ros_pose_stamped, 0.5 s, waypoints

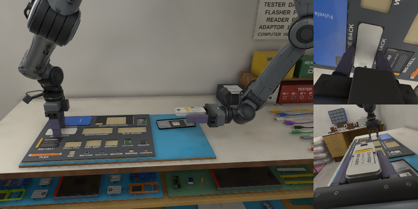R 166 -7 100, 37 93 1, 93 -37 0, 49. L 396 418 31, 0 0 -100, -93 37 0, 51. Base. Camera -499 472 499, 81 -42 -40, -46 -89 1
right_pose: {position: {x: 0.1659, y: -0.0069, z: 0.0997}, orientation: {x: -0.584, y: -0.395, z: -0.587, w: 0.398}}
right_gripper: {position: 0.0492}
left_pose: {position: {x: 0.3957, y: 0.4178, z: 0.0308}, orientation: {x: 0.560, y: -0.828, z: 0.001, w: 0.001}}
left_gripper: {position: 0.0511}
base: {forward: 0.0000, left: 0.0000, turn_left: 0.000}

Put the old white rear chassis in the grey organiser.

right_pose: {position: {x: 0.1657, y: -0.0069, z: 0.0998}, orientation: {x: -0.584, y: -0.395, z: -0.587, w: 0.398}}
right_gripper: {position: 0.0352}
left_pose: {position: {x: 0.3063, y: 0.2522, z: 0.0922}, orientation: {x: 0.561, y: -0.828, z: 0.002, w: 0.001}}
left_gripper: {position: 0.0561}
